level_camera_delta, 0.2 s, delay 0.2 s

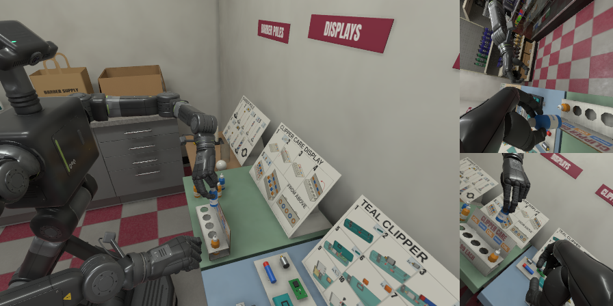R -99 557 362, 39 88 26, 74 -47 48, 9, tips 18 30 107, 18 64 107, 6 44 74, -10 40 66, -21 39 60. L -56 514 576, 42 89 -17, 38 -1 93, 21, tips 15 -28 124, 24 -64 125, 6 -64 126, -10 -42 56, -22 -42 51. Base. Camera 729, 0 54 84, 100 0 0

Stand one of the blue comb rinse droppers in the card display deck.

R500501500500500500499t500501500i500500500m500500500r500500500l500500500 L493567467499502499486t501484495i499508497m500508497r500500501l500500500 B500500500
